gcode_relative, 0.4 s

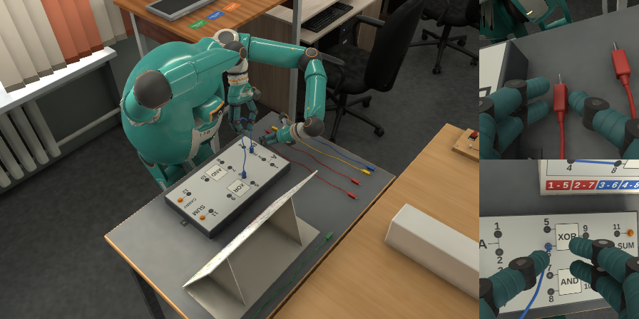R 381 -104 261, 28 -24 -93, -16 -97 20, 17, tips 0 -17 145, 12 17 146, -12 17 147. L 328 102 21, -79 -6 -61, 20 92 -35, 16, tips 0 17 145, 12 -16 147, -12 -17 147. Base. Camera 951 -895 1109, -43 56 -71, 82 56 -5

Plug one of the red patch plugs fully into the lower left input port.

T1 G91 G1 X0.0 Y0.0 Z0.0 A0.0 B0.0 C0.0 S16.0
T2 G91 G1 X0.2 Y0.5 Z-1.6 A0.0 B0.0 C0.0 S1.3
T2 M100 (thumb) 0.0 -8.7 -0.2
T2 M100 (index) 0.0 9.2 0.0
T2 M100 (middle) 0.0 10.1 0.2
